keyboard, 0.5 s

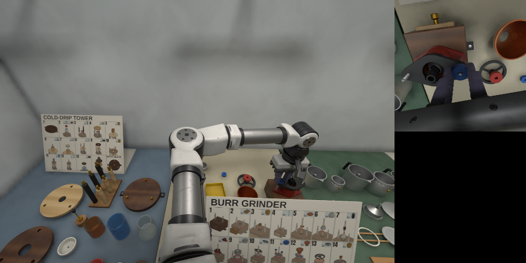R 325 548 418, 0 100 1, -100 0 -7, 23. Base. Camera 1474, 0 60 80, 100 0 0

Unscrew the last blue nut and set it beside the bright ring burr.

> q56 x23
